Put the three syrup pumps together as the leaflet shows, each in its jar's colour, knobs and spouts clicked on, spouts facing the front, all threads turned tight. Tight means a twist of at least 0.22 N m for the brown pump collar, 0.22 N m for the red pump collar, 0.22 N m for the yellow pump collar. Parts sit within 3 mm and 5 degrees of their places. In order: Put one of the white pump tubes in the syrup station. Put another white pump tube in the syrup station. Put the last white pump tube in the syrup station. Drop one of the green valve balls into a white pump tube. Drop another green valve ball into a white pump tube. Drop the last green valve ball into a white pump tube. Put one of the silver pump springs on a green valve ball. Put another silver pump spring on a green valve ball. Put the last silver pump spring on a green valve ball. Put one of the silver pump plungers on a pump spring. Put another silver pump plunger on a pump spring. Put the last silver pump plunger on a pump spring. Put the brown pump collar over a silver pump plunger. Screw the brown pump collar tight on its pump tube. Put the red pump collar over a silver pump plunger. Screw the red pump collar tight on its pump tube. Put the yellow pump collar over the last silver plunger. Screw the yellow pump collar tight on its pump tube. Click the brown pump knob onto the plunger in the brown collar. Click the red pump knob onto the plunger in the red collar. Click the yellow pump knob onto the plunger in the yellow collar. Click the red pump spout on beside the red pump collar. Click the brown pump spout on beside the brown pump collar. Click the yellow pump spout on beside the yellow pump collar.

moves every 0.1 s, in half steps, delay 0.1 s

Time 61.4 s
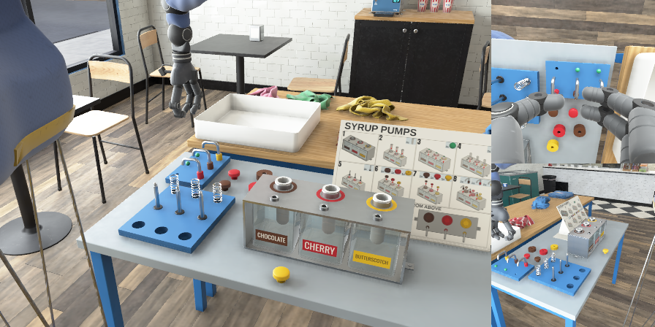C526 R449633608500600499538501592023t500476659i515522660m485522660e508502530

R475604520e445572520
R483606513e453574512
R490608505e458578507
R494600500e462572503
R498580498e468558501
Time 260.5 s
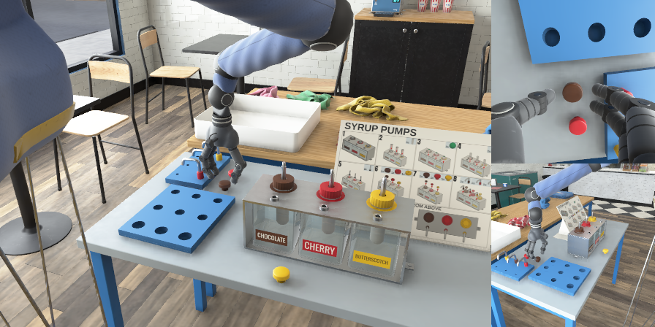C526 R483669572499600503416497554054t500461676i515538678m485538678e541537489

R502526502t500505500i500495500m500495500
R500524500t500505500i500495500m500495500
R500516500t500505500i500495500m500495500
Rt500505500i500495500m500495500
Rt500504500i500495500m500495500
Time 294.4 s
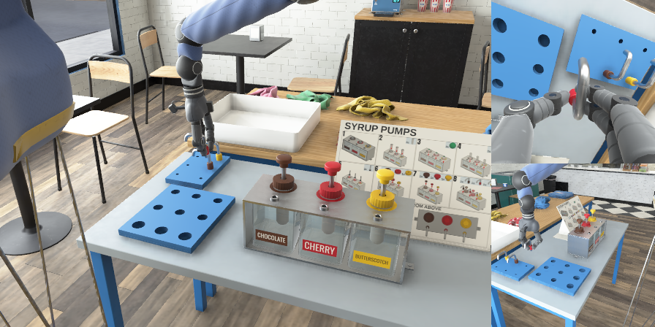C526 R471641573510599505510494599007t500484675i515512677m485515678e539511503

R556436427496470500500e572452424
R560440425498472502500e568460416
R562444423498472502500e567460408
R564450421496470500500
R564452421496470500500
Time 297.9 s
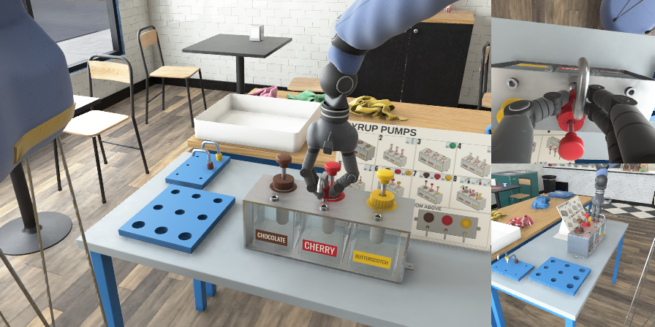C526 R548631480497600505407496535007t500484675i515512677m485515678e574493384

R498510498
R498510498
R498510498
R496508498
hold
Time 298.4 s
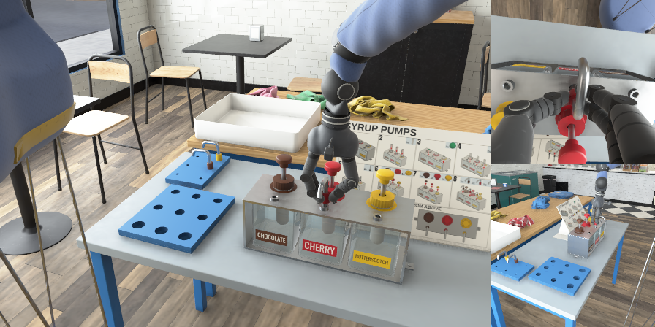C526 R548634480497600505407495535007t500484675i515512677m485515678e574493386

R498498498
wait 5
R498496496
hold
hold
hold
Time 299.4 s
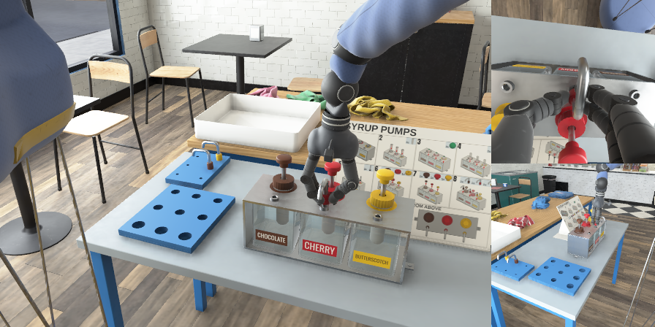C526 R548634480497600505407495535007t500484675i515512677m485515678e574493385

R496502498
R496508498
R498510498i500487495
R498510498
R498510498t500522490i500486494m500478490
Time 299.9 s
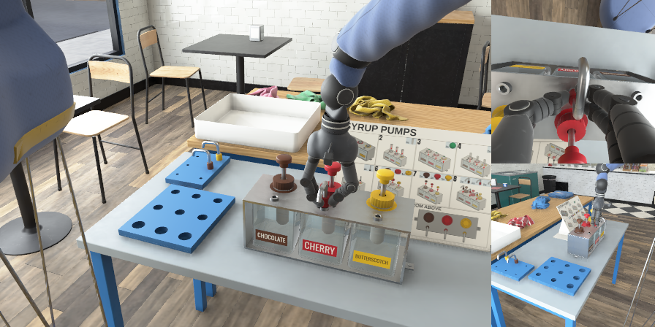C526 R548637480497600505407495535007t500484675i515512677m485515678e574494386

R498512498
R498518498t500524488i500483493m500476489
R498522498t500528485i500479490m500475489
R498520498t500529484i500478489m500474488
hold
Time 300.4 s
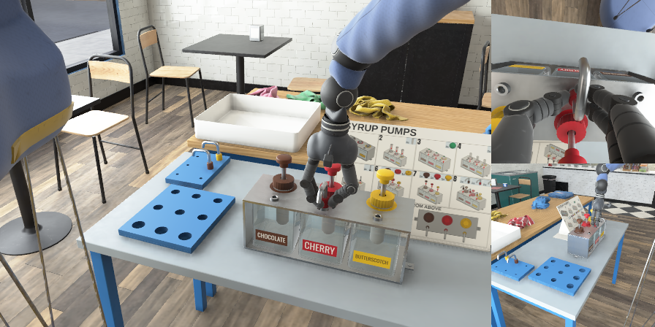C526 R548637480497600506407495535006t500485674i515511676m485515677e574494387

Rt500528485
hold
R498516498
R498506498498498500500
R498496498
R498494498
hold
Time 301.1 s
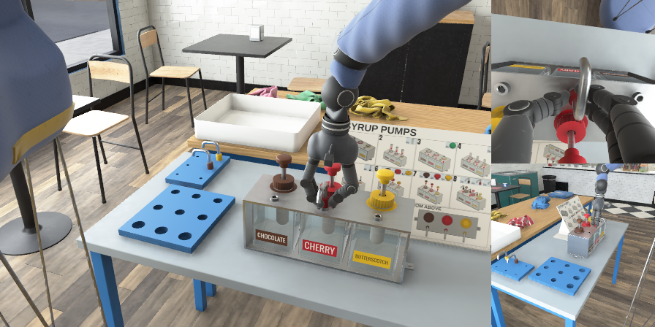C526 R548637480496600505406495535006t500484675i515511677m485515677e574494387

hold
R498494498t500515494i500488495m500486495
R498492498t500501500i500499500m500499500
Rt500499500i500501500m500501500
Rt500498499i500502499m500502499
Rt500497499i500503499m500503499
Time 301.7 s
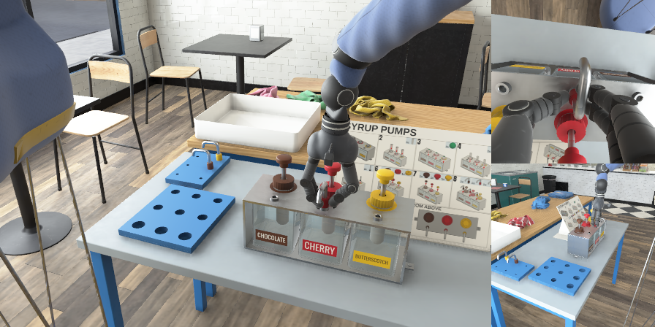C526 R548637480497600505406495535011t500482675i515514677m485518678e574494386

R496492498t500491500i500511500m500508500
R496474500t500487502i500518501m500513500
R498452500t500490502m500512500
R498424498i500507500m500506500
R496408498500502500500t500498500i500501500m500501500
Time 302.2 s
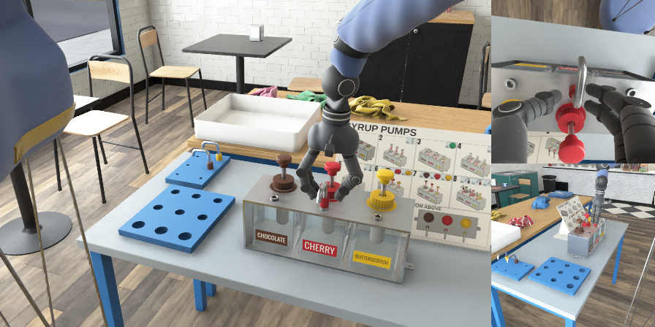C526 R548627480497600505406495535039t500469677i515531678m485531678e573492382

R489410511500510500500
R482422523500518500500t500499500
R466442551500524498500
R451460572498528498500
R442476585498530498500
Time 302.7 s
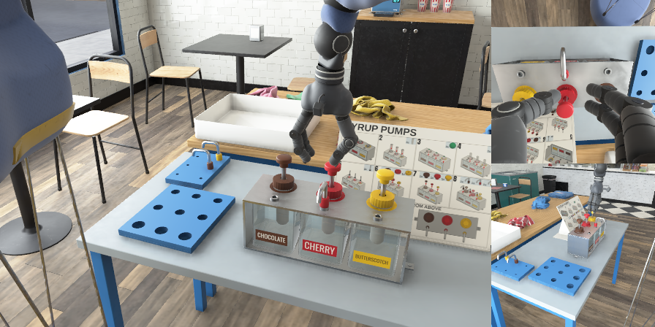C526 R542609489498600506414495550040t500468676i515530678m485531678e575491388

R441488589500530498500
R437500587502530498500e509488618
R436506585502530500500e503480620
R433508594502534498500
R435512593502532498500
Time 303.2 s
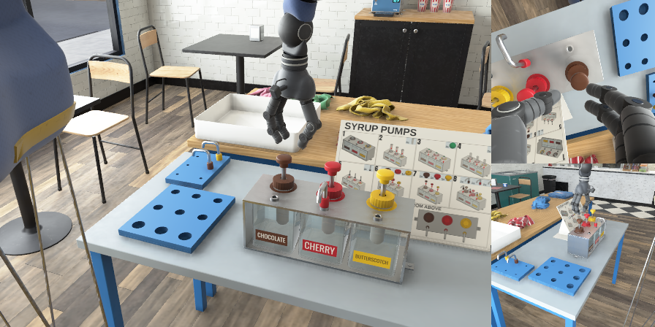C526 R526610514501600506431496573040t500468677i515530678m485531678e576490421

R439516587502530498500
R440520583502530500500
R438520585502530500500
R438520585502530498500e469512613
R440520585502530498500e463510611
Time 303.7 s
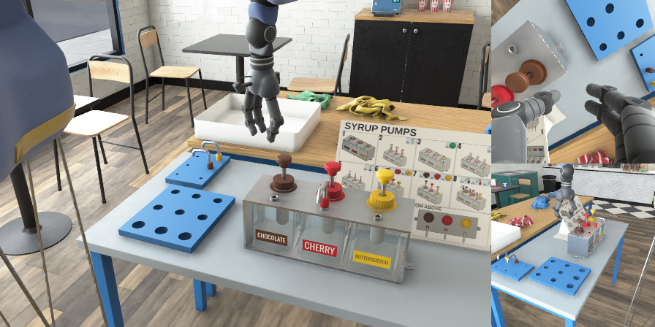C526 R511615538504600506455496589040t500468677i515530678m485531678e569493454

R440522585502530498500
R440524583502530498500
R440526583502530498500
R440526583504530498500
R440526583504530498500e443528589
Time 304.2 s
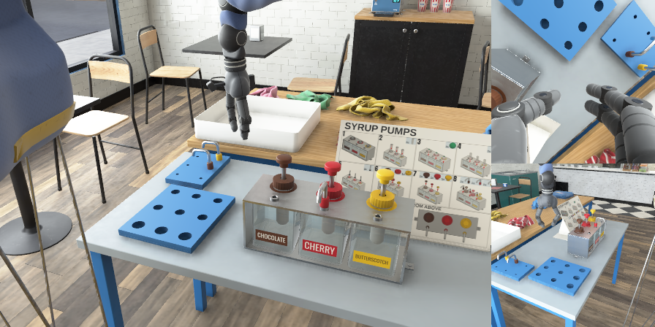C526 R495623561507600505482497598040t500468677i515530678m485531678e556499483

R440528585504530498500e437526589
R442532583502530498500e432532586
R442534581502530498500e430536580
R444536581504530498500e428534576
R444540579504530498500
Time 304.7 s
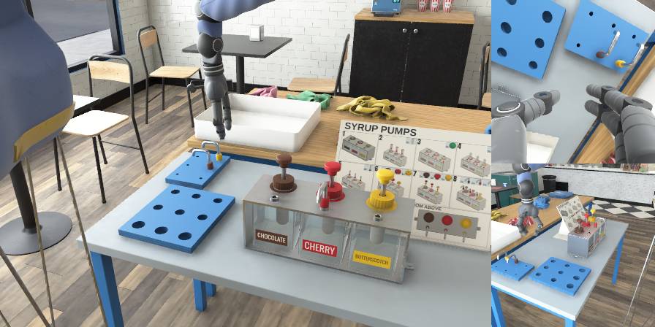C526 R480633584510599503511496599040t500468677i515530678m485531678e536506506

R446546576502530498500
R451552568502530498500
R460558555504526498500
R475552534504518498500
R489540513504512500500e471528514
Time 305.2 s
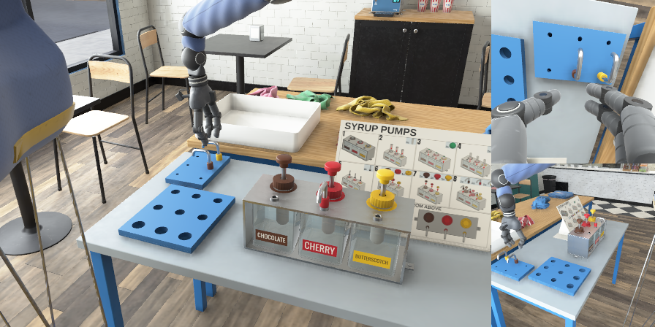C526 R469647601512599501535495594040t500468677i515530678m485531678e517518520

R498520502e488514505
R500504498
hold
hold
R496514500t500504500i500496500m500496500
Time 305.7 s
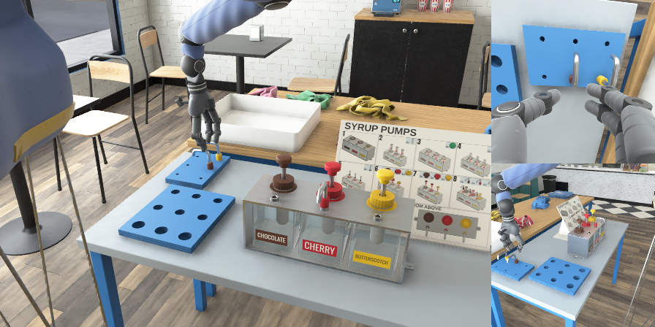C526 R469650601511599502537494593040t500468677i515530678m485531678e516519521

R494534500t500505500m500495500
R494550498t500505500i500495500
R498554498502498498500t500505500i500495500m500495500
R500556496t500505500i500496500m500495500
R500550498t500505500i500495500e482528501
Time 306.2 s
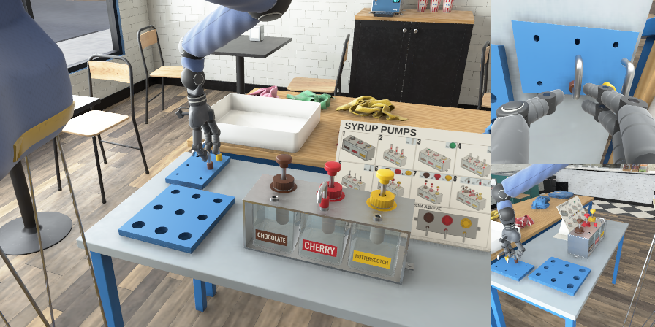C526 R469664602512599502536494593025t500476676i515524678m485524678e512528521

R500542496t500505500i500496500m500495500
R500530498t500505500i500496500m500495500
R500516498t500505500i500495500
Rt500505500m500495500
Rt500499500i500495500m500500501
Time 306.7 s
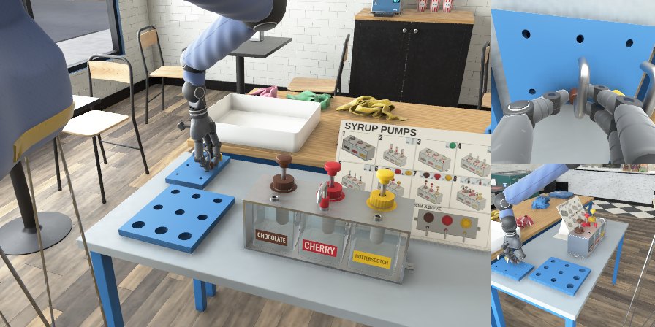C526 R469671601512599502536493593013t500483677i515518678m485518678e510531521

Rt500501500i500499500m500499500
Rt500512495i500491497m500490496
Rt500524489i500483493m500481492
Rt500526487i500480491m500480491
Rt500521490i500484493m500483493
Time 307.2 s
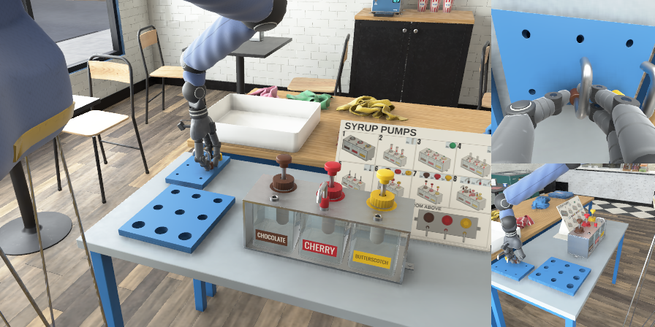C526 R469671601512599502536493593008t500485676i515515678m485517678e510531521

R498492498t500521490i500484493m500482493
R498476498
R500456496
R504440480
R507432457e545466480
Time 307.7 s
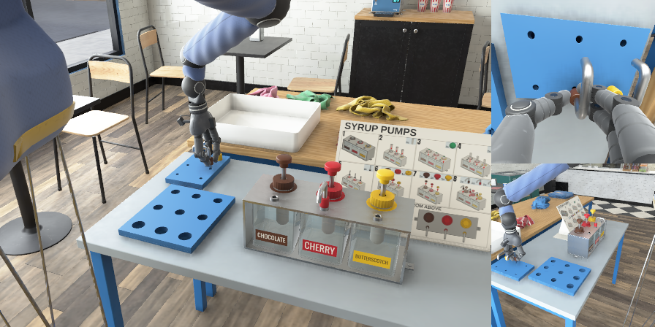C526 R470664600512599503536493593008t500485676i515515677m485517678e514527519

R513434433t500522489i500482493m500480492e560462467
R518442416t500525487i500480491m500478490e567468457
R521450406t500528485i500478490m500476489e568474448
R520458402498498500500t500530483i500477489m500475488e566478445
R519466408498486502500e564476443
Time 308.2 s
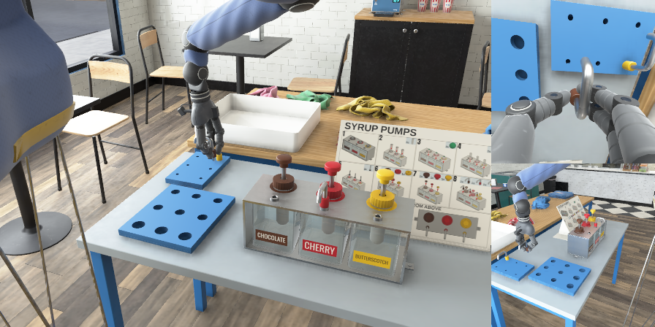C526 R475649578512599504536492593007t500486675i515515677m485516678e533518507

R517472412496472502500t500529484
R520472418496464502500
R522474420498462502500
R524474422498462502500
R524472424498464502500
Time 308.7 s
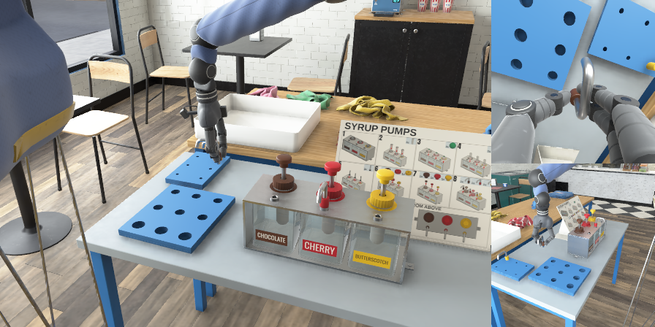C526 R481642556509599506505493600007t500486675i515515677m485516678e549512490

R526472426498464502500e551476430
R528474426498462502500e550472426
R530474425500462502500e546478420
R534472427500464502500e547478412
R537472429498464502500e547478408
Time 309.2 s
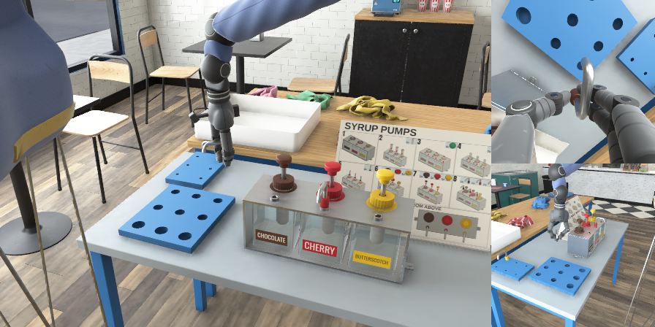C526 R489636536505599509471493595007t500486675i515515677m485516678e562505469

R539474429498464502500e541478407
R539474431498464502500
R541472435500464502500
R543474434500462502500
R545474432498462502500
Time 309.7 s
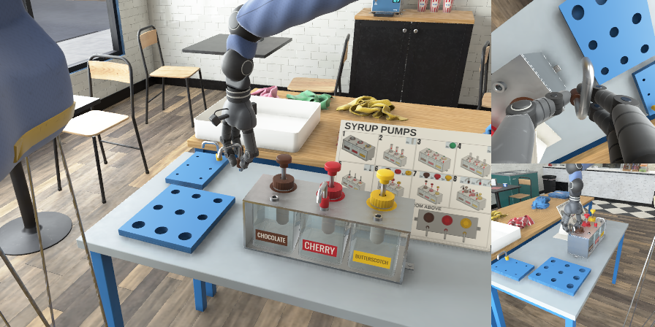C526 R500629518500599510440492580007t500486675i515515677m485516678e572499442

R545476434498464502500
R545478434500464502500
R547482434500464502500
R545486434500464502500
R543498438500464502500
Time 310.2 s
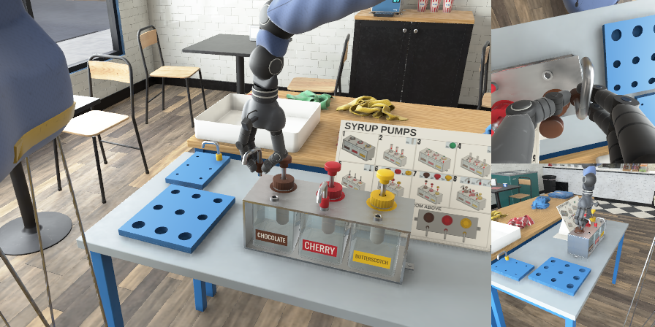C526 R513624500495599509417491555007t500486675i515515677m485516678e576496413

R540512445498466500500
R525524462498474500500
R511528483500484500500
R502518496500492500500
R498506498
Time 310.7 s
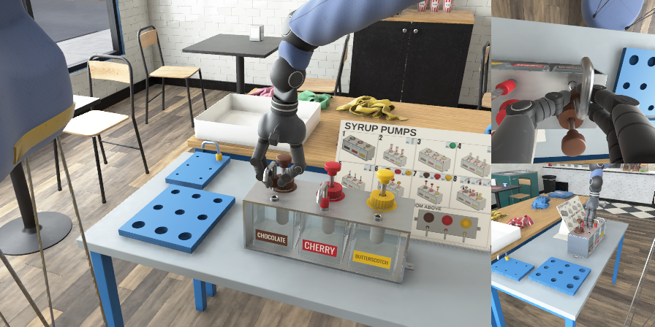C526 R520630492493599508407490536007t500486675i515515677m485516677e576496403

hold
hold
R498502496500498500500
R498508498498498498500
R498510498498498498500
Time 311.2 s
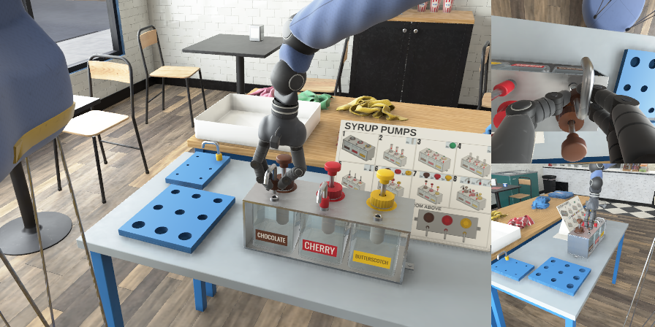C526 R520632492493600507407491535007t500486675i515515677m485516677e576496404

R498510500e501498508
R498510498500498500500
R498506498
R498502498
hold
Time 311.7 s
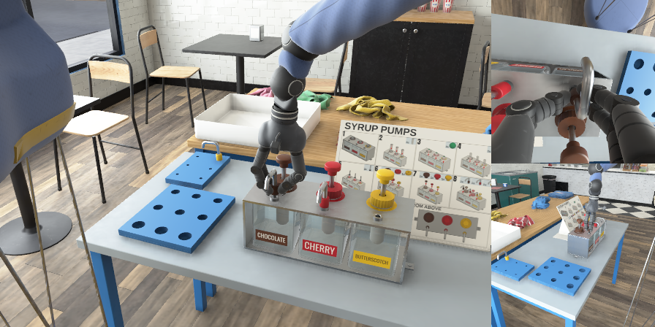C526 R520634492493600506406491534007t500486675i515515677m485516677e576496406

R498498498
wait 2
R498502498
R498508498
R498510498
R498510498
